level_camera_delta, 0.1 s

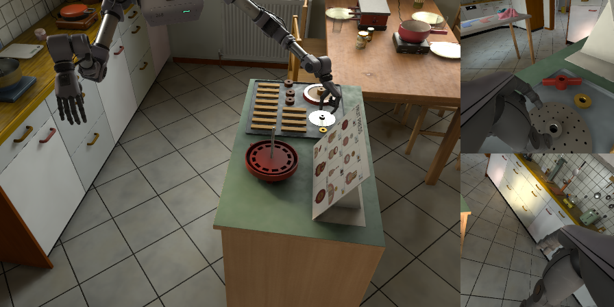R -543 747 1056, 0 100 0, 27 0 -96, 96, tips 15 -12 123, 26 105 124, 5 106 125, -16 106 122, -40 102 103. L 443 1078 1480, -30 88 -36, -86 -8 51, 26, tips 15 -18 125, 23 -75 126, 5 -43 74, -11 -40 66, -27 -38 59. Base. Camera 1929, -2 67 74, 100 3 0

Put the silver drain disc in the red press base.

R500500500 L486508492500500501501t500501500i500500500m500500500r500501500l500500500 B500500500
